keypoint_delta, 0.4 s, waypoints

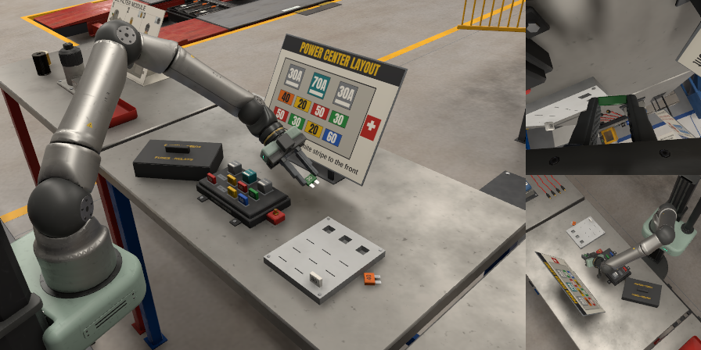R 75 688 1051, 60 57 -56, 79 -29 55, 28. Base. Camera 767, -3 54 84, 100 5 0

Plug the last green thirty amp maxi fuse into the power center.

R420443476510548589468553540
